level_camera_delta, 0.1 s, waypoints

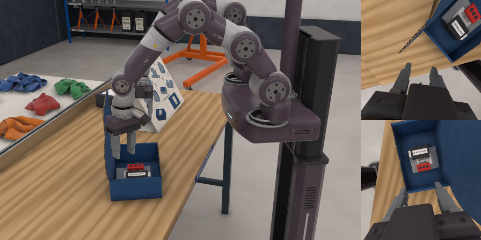R -155 613 1397, -2 95 -31, -99 -5 -9, 63. L -178 599 1103, -5 100 -2, 75 5 66, 44. Base. Camera 821, 0 41 91, 100 1 0

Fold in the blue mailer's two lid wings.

R471471533512500502497 L478486504499521502497 B500501500
